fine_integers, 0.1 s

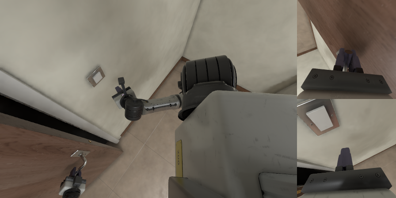R 337 -359 1152, 57 -70 -44, -78 -63 0, 0. L 532 34 976, 36 -72 -59, 72 -19 67, 16. Base. Camera 164 -59 1746, 3 -41 -91, -100 -7 0
33653,-35893,115238,21103,-10042,13162,0,53234,3379,97570,19037,11173,-733,1585,0,0,0

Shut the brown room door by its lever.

34042,-34616,117521,20105,-9678,14082,0,55987,-103,96428,18036,12020,-1541,9,3,0,0
